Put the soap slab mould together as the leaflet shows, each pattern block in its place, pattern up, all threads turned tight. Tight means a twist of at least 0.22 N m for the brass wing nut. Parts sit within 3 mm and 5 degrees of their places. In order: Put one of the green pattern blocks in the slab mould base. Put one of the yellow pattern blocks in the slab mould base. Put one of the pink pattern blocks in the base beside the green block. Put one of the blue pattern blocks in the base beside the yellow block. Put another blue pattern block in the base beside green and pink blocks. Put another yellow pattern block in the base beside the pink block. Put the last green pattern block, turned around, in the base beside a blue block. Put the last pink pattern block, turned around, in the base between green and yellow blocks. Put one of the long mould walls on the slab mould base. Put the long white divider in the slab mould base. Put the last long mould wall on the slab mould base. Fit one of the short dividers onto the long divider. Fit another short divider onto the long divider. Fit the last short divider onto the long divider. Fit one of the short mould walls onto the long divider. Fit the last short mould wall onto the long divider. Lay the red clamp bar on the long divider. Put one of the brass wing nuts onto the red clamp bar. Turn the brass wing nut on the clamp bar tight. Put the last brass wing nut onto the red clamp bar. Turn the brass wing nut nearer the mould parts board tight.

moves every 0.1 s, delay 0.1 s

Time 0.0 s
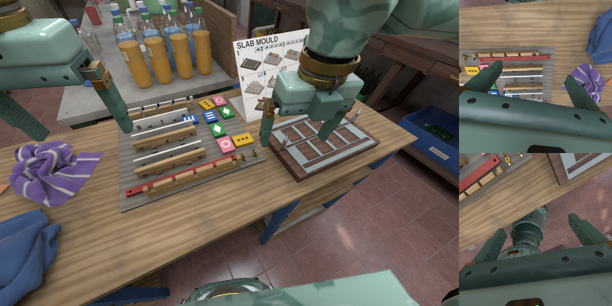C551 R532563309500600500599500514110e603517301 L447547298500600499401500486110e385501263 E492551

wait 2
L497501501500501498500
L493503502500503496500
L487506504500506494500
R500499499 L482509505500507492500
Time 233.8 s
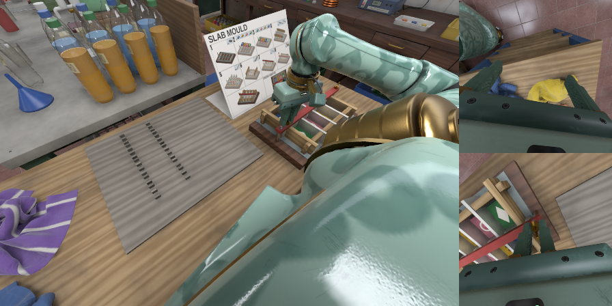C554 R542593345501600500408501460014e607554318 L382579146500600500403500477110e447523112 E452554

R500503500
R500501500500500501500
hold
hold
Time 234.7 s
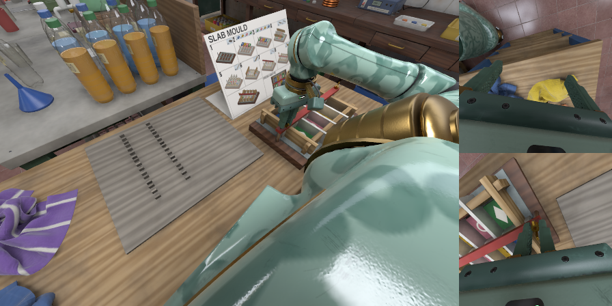C554 R542595346500600500409500459014e607554318 L382579146500600500403500477110e447523112 E452554

R499502504
R499504501
R500505500
R500505500
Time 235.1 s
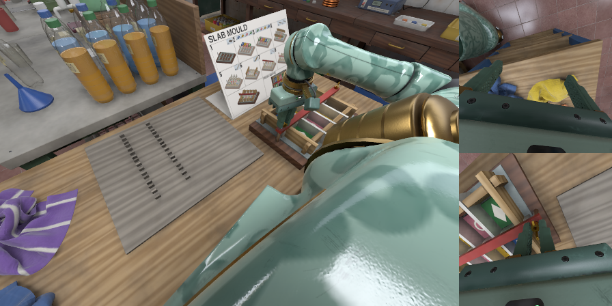C554 R541596347501600500409501459014e606554319 L382579146500600500403500477110e447523112 E452554

R500506500
R501507499
R501505499
R500500500
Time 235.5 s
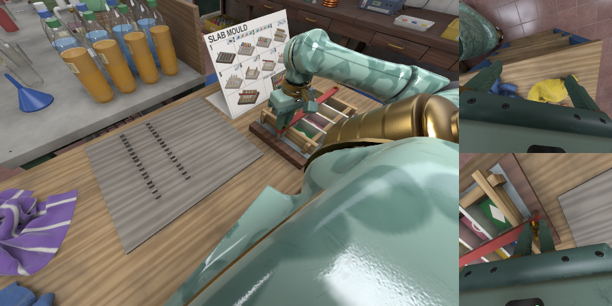C554 R541598348500600501409501459014e606555319 L382579146500600500403500477110e447523112 E452554

hold
hold
hold
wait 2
R501500499500523500500
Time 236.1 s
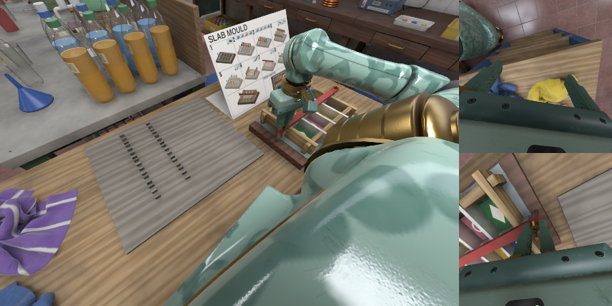C554 R541598348501600500409501459014e606554319 L382579146500600500403500477110e447523112 E452554

R501500499501546500500e503492499
R501500499501555500500
R501500499501556500500e502491500
R501500499501556500500
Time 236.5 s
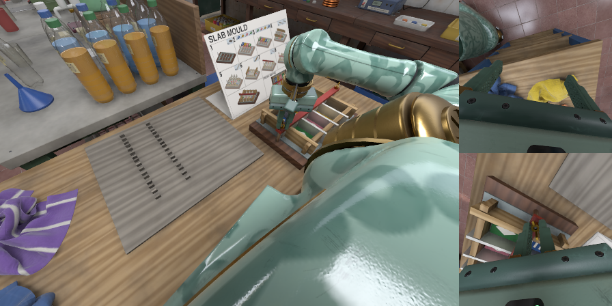C554 R541598347500600500405500532014e607551319 L382579146500600500403500477110e447523112 E452554

R501500499501556500500e500492501
R501500499500556500500
R501500499500556500500e501491501
R501500499501556500500e500493501
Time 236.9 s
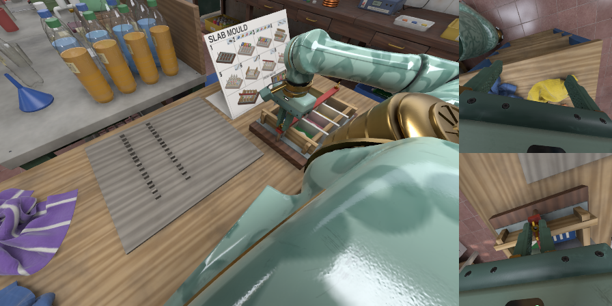C554 R541598347500600500460500592014e608546319 L382579146500600500403500477110e447523112 E452554

R501500498501556500500
R501500498500556500500e500493501
R501499498500556500500
R501499498500556500500e501494500
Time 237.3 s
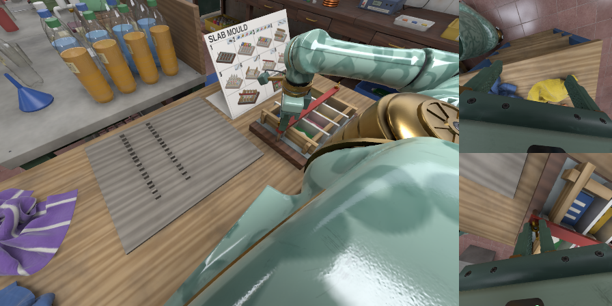C554 R541598347500600500541500591014e608543319 L382579146500600500403500477110e447523112 E452554

R501499498500556500500
R500499498501556500500e501494500
R500499498501556500500
R500499498500556500500e498495502
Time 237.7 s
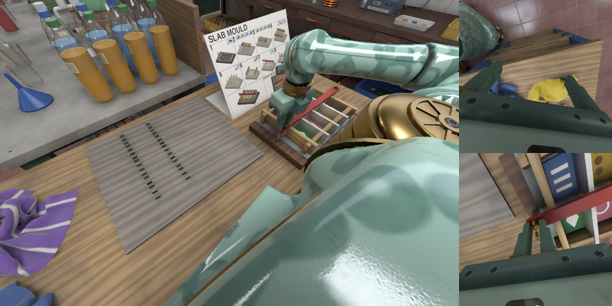C554 R541598347500600501595500531014e608540319 L382579146500600500403500477110e447523112 E452554

R500499498500548500530
R500499498500508500500
R500499498499465500500e500503500
R501500500499444500500e500508499
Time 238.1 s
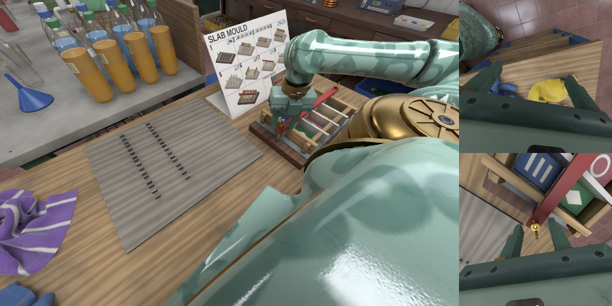C554 R541598347500600500599500517044e608540320 L382579146500600500403500477110e447523112 E452554

R501500501499440500500
R501500500499440499500e499508501
R500500500499440500500
R500500500499440500500e501508500
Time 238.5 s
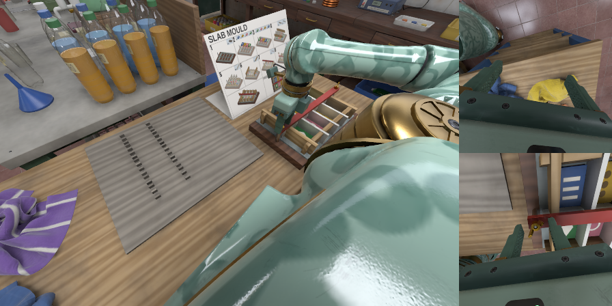C554 R541598347500600500548500588044e608543320 L382579146500600500403500477110e447523112 E452554

R501500500499440500500
R500500500499441500500e499508499
R500499500500441500500
R500499500500440500500e499510499 Le500500499
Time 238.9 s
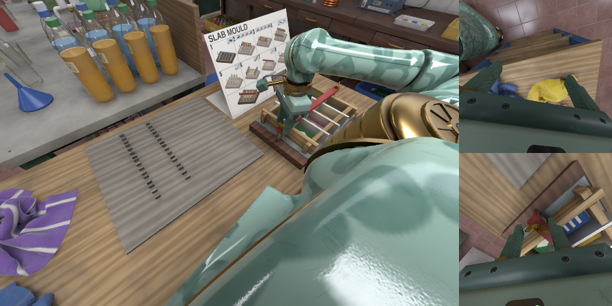C554 R542597347500600500462500592044e608546319 L382578145500600500403500477110e447522112 E452554

R500500500499440500500
R500500500499440500500e498509500
R500500499499448500471
R500499500500490500500e499503500
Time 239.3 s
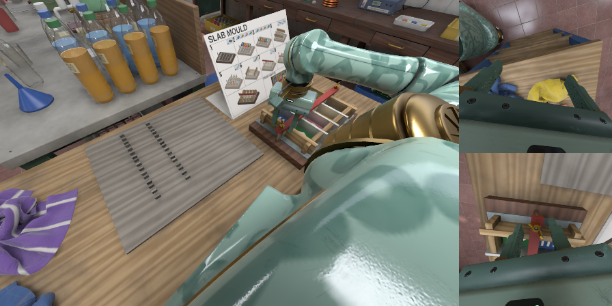C554 R541598347500600500405500532033e607550319 L382578146500600500403500477110e447523112 E452554

R500500500501535500500
R501500500501556500500e500492501
R501500500501560500500
R501500500501561500500e500491501
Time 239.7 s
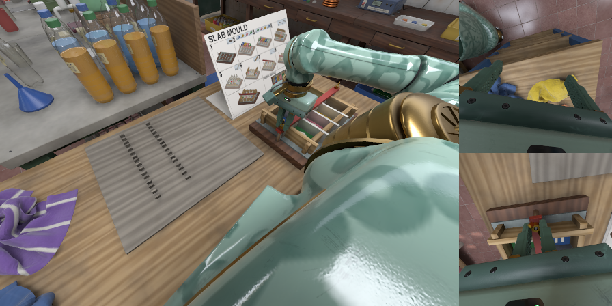C554 R541598347500600500446500584015e608547319 L382579146500600500403500477110e447523112 E452554

R501500499501560500497
R501500499500560500509e500493501
R500500499500560500500
R500500499500560500500e499494502
